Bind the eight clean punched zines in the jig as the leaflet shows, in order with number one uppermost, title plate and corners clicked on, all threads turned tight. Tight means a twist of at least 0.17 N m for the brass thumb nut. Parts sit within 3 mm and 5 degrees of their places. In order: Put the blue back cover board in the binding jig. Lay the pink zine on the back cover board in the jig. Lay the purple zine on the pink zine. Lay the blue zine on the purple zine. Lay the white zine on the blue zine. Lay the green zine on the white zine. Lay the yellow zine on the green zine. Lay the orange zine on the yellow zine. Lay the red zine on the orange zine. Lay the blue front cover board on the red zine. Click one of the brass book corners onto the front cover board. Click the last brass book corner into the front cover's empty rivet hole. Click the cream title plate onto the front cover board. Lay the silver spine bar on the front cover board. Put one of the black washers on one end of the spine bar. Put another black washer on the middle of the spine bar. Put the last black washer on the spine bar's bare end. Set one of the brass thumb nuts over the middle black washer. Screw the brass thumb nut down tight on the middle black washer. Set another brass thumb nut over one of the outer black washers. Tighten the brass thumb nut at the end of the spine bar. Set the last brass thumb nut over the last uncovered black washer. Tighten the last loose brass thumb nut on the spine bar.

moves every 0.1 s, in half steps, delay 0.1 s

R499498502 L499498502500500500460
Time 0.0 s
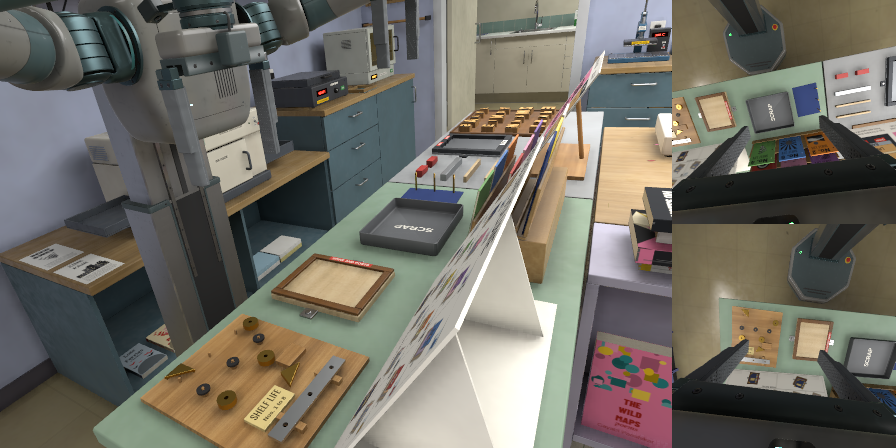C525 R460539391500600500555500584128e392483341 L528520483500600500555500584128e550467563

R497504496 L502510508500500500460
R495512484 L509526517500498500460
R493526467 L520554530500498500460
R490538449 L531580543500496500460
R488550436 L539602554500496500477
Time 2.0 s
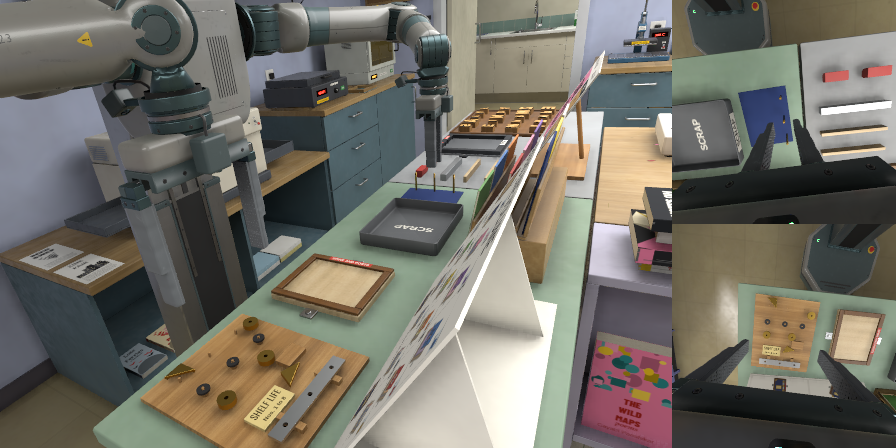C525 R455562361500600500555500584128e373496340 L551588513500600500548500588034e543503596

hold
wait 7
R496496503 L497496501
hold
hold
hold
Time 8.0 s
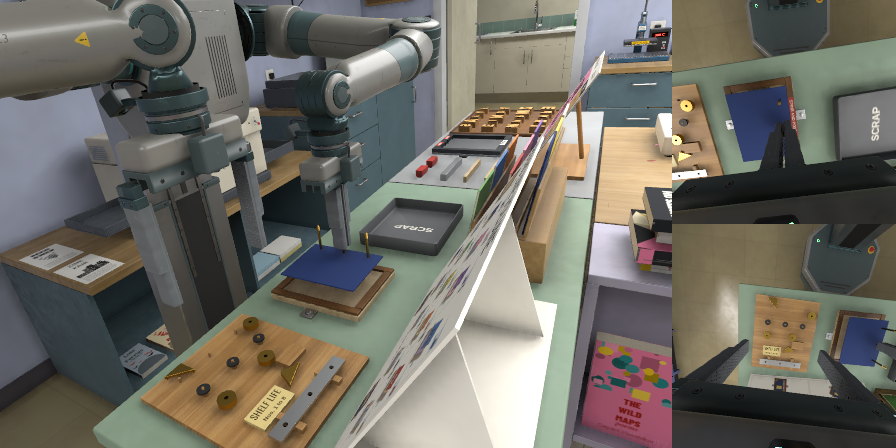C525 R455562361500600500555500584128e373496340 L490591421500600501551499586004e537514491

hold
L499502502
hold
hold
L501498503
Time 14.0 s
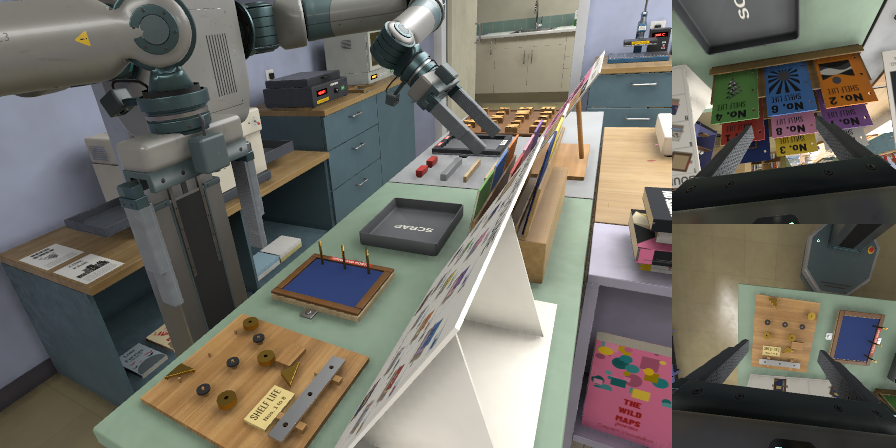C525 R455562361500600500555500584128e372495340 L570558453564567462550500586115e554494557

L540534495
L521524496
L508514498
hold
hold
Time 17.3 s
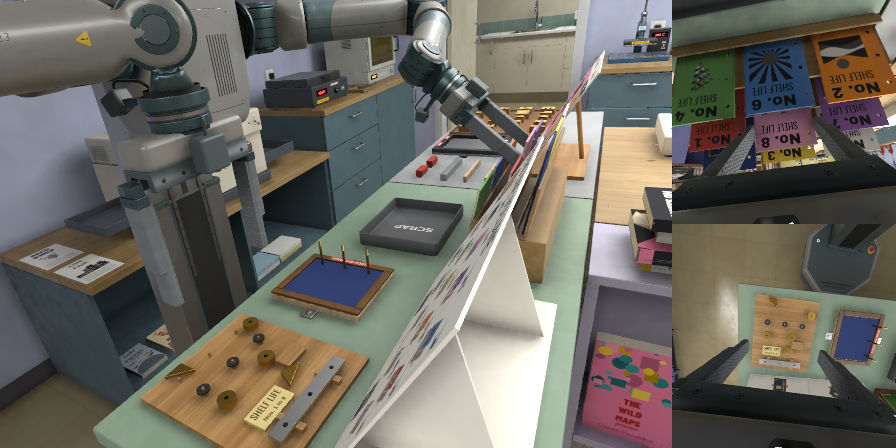C525 R455562361500600500555500584128e372495340 L583560448566564461551500586107e555495556

L512372491501500503500
L494394490506500510500
L469420490512500520500
L441454490517500530500
L421478490522500538500
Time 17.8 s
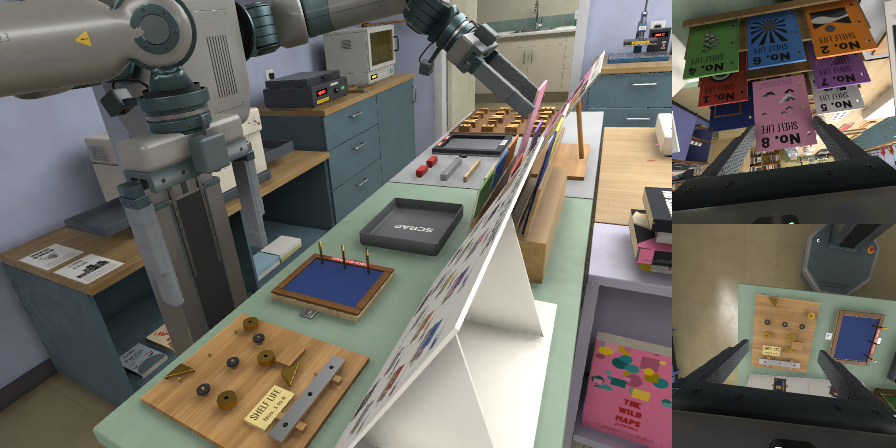C525 R455562361500600500555500584128e372496340 L582540446562570463551500586107e554480553

L408498488525500541500
L401510481526500544500
L394528473526500544500
L387542464526500544500
L380558456525500541500
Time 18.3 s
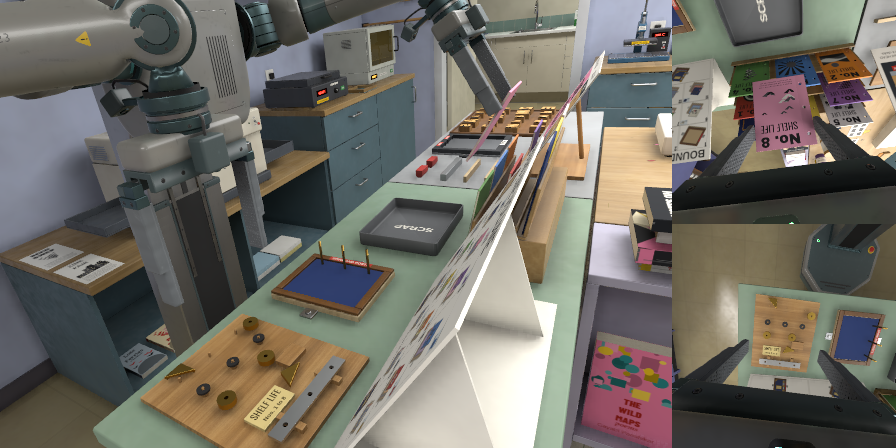C525 R455562361500600500555500584128e372496340 L564541442539589477551500586107e552475539

L377566450525500541500
L374572446525500541500e483534383
L374572443524502543500
L373574445524502543500
L373572445522500542500
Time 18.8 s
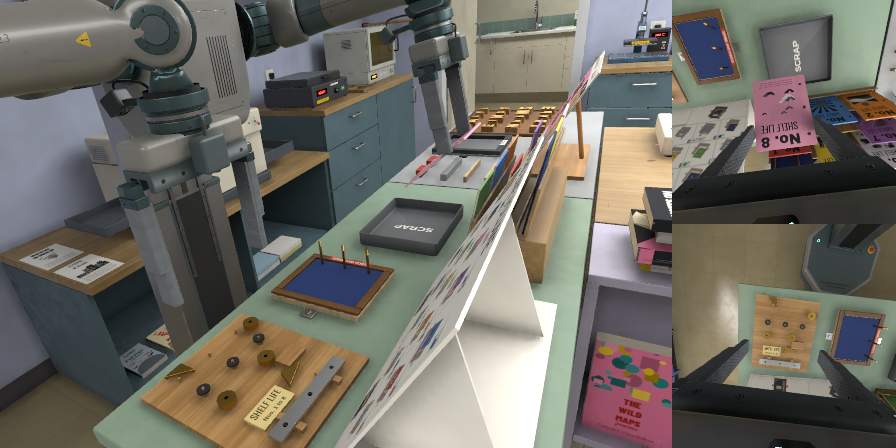C525 R455562361500600500555500584128e372496340 L540554431511599494551500586107e549481516

L373572445523500540500
L374572443523500540500
L374570443525500541500
L374568443524500543500
L375566444522500542500
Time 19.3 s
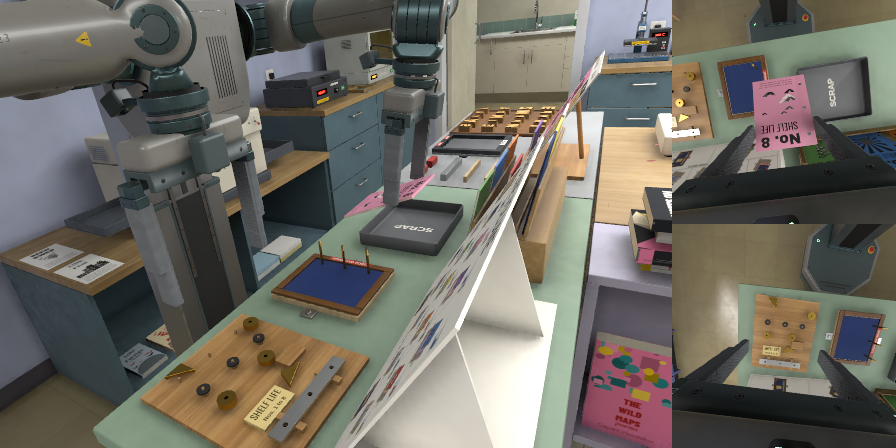C525 R455562361500600500555500584128e372496340 L515569419482598511551499586107e540496493

L379564446522500539500
L395558455518500533500
L415548464515500527500
L445540479509500517500
L471532491504500509500
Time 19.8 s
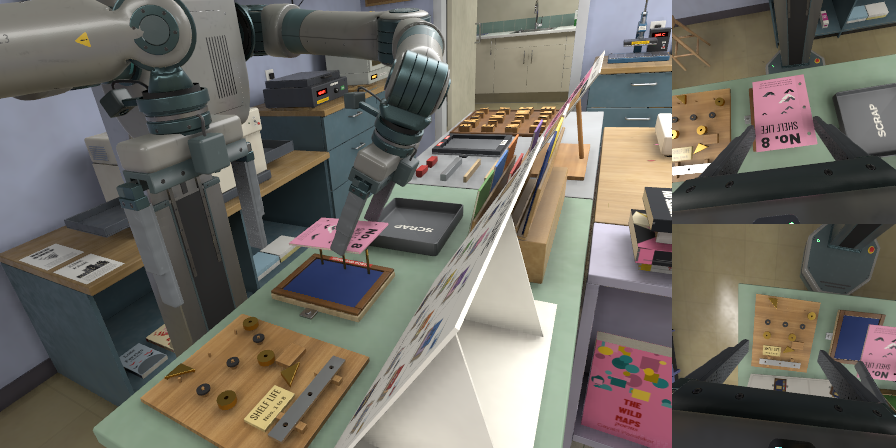C525 R455562361500600500555500584128e373496340 L494581409459588524551500586107e527511477

L489520499
L496510503
hold
hold
hold
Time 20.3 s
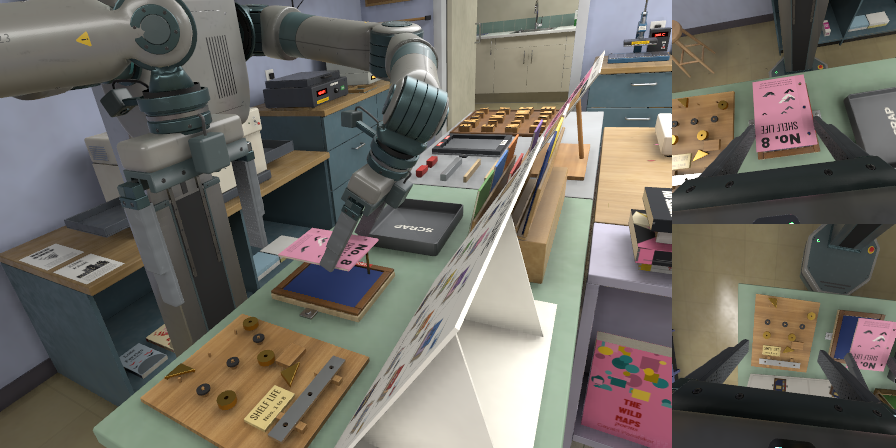C525 R455562361500600500555500584128e373496340 L492585408457587525551500586107e525513475

hold
hold
L501502503
L501506503
L502514501
L502520501
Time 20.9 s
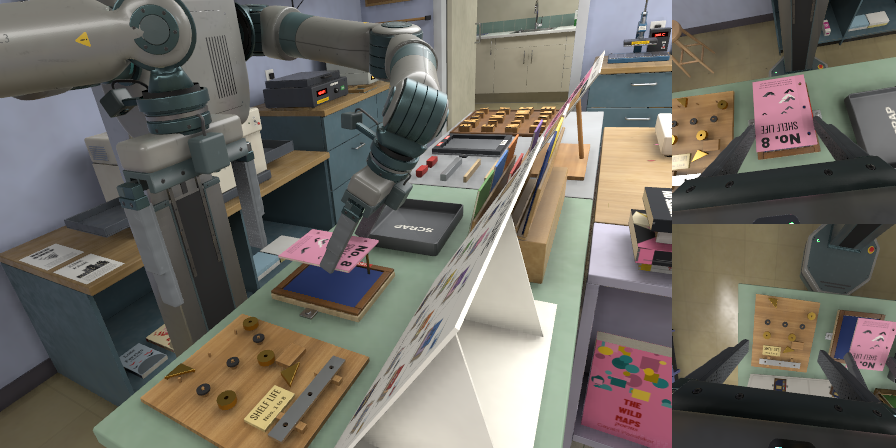C525 R455562361500600500555500584128e373496340 L492586408457587525551500586107e525514475

L501528503
L501536503
L500548504
L500558504
L501552503
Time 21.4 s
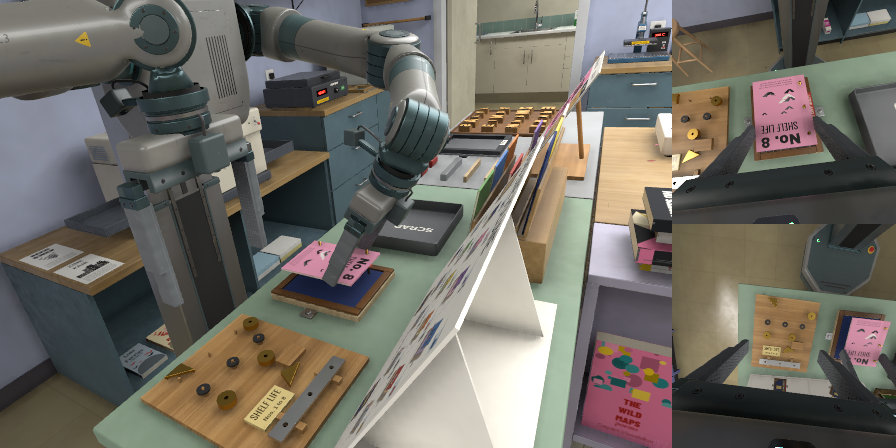C525 R455562361500600500555500584128e373496340 L492594408457587526551500586107e523518475

L499538502
L499522502
hold
hold
hold
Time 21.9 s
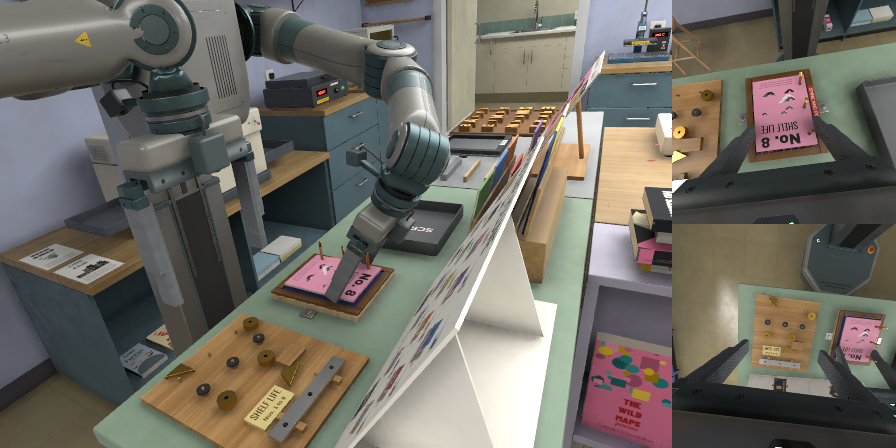C525 R455562361500600500555500584128e373496340 L492600408457587525551500586107e521521474

hold
L498498503500500500510
L498498503500500500509
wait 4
L500474504
L502450505498500499500
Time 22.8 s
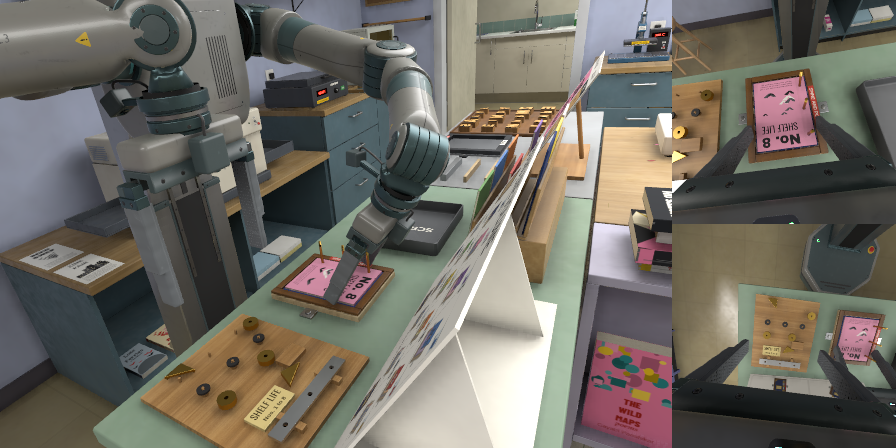C525 R455562361500600500555500584128e373496340 L492600408457587526551500586116e521521474

L510420510496500495500e529448514
L524408523493500492500e545432530
L553416545489500483500
L579434564483500472500
L601452582480498466500
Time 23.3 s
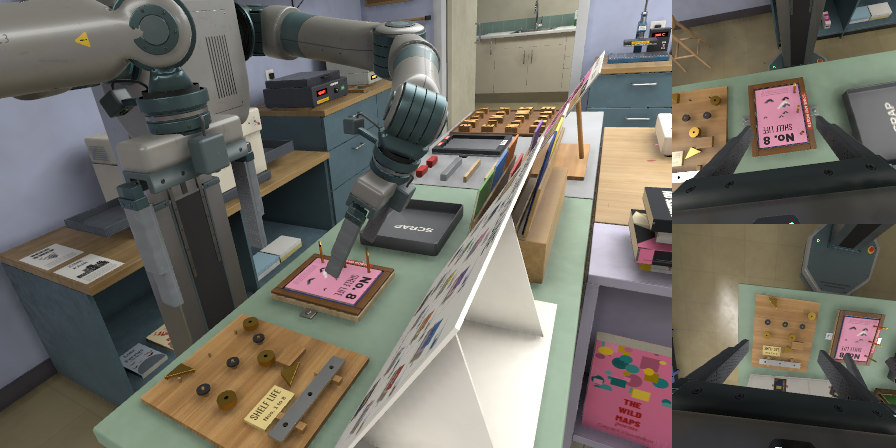C525 R455562361500600500555500584128e373496340 L497585411463590522551500586116e532509483

L611462589478498462500
L615466594477500460500
L616466592475500459500
L616464592475500459500
L616464592477500460500
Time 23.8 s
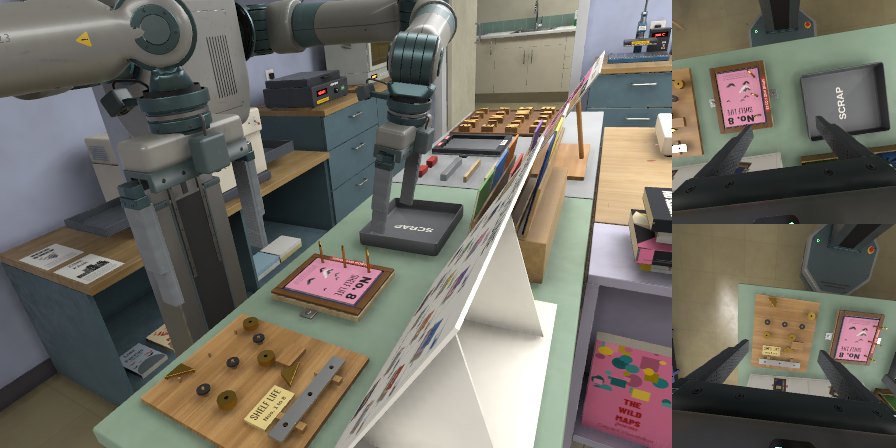C525 R455562361500600500555500584128e372496340 L519578428489599506551500586116e548496509

L616464592477500460500
L616462592477500460500e531458634
L616462592476500457500e523462636
Re503496499 L616460592476500457500
L615460594476500457500
